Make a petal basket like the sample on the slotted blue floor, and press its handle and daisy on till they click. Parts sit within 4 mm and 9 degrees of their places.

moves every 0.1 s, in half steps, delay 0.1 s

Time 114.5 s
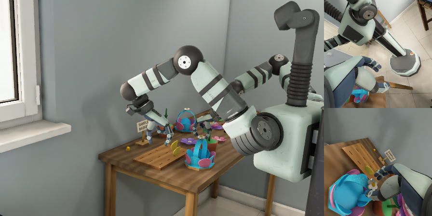C514 R555620629497600507418493557043t512511605i520566605m506567606r491535551e633535624 L504600543500600500400500509042t513488604i520433605m506433605r492466555e524524512

R531490484490500496500m500500499r500499503
R526500486492500497500r500499502
R514510492494500497500
R506516497
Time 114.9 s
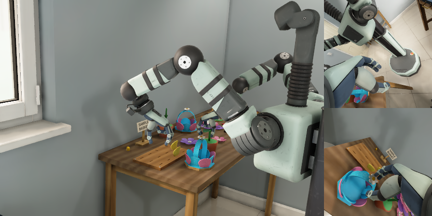C514 R560619626499600501418499557042t512512605i520567605m506567605r491534555e637534624 L504600543500600500400500509042t513488604i520433605m506433605r492466555e524524512

R501520499
R504522499
R504524499m500502502
R506526497i499500500
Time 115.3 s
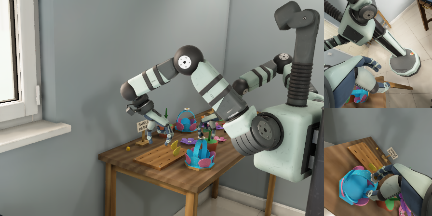C514 R560621625499600501418499557041t512512605i520567605m505565603r491533555e636535625 L504600543500600500400500509042t513488604i520433605m506433605r492466555e524524512

R506526497m500503504
Rm500504504
R507526499m500505504
Rm500506505
R509524497m500507505
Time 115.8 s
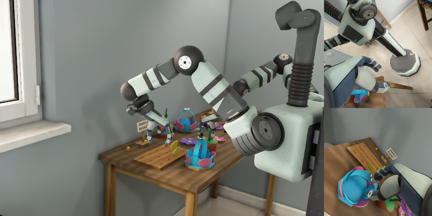C514 R559621626497600502418497557040t512512605i520565605m505563603r491533555e636536625 L504600543500600500400500509042t513488604i520433605m506433605r492466555e524524512

R509516497i500502500m501508505
R509502497m501509506
R511468500m501510505e518488496
R515432507
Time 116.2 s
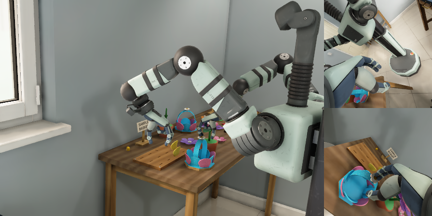C514 R561619626500600501418499557044t512512605i520567605m506570608r491533555e638534625 L504601543500600500400500509042t513488604i520433605m506433605r492466555e524524512

R531412523i500499500m500500499
R549416536m500495497
R547444535
R533472526m500497498
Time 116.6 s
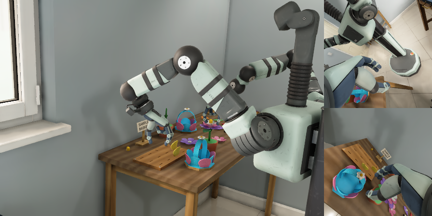C514 R567604631500600500418500557043t512512605i520567605m506569606r491533555e649530623 L504600543500600500400500509042t513488604i520433605m506433605r492466555e524524511

R515494513
hold
hold
hold
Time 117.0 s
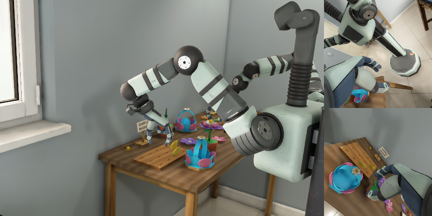C514 R570602634500600500418500557042t512512605i520567605m506567605r491533555e654529623 L504600543500600500400500509042t513488604i520433605m506433605r492466555e524524511

hold
R503498500
hold
hold
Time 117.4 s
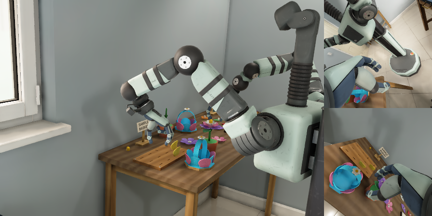C514 R570602634500600500418500557042t512512605i520567605m506567605r491533555e654529623 L504600543500600500400500509042t513488604i520433605m506433605r492466555e524524511

hold
hold
hold
hold
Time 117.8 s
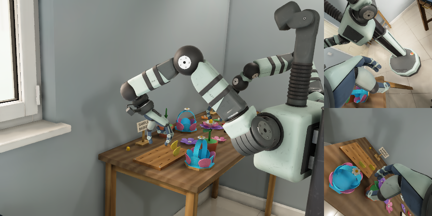C514 R570602634500600500418500557042t512512605i520567605m506567605r491533555e654529623 L504600543500600500400500509042t513488604i520433605m506433605r492466555e524524512

hold
hold
hold
hold
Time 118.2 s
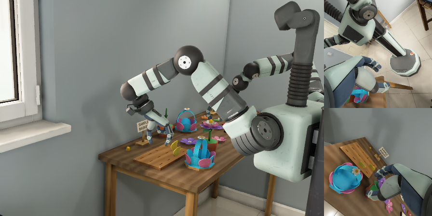C514 R570602634500600500418500557042t512512605i520567605m506567605r491533555e654529623 L504600543500600500400500509042t513488604i520433605m506433605r492466555e524524512

done
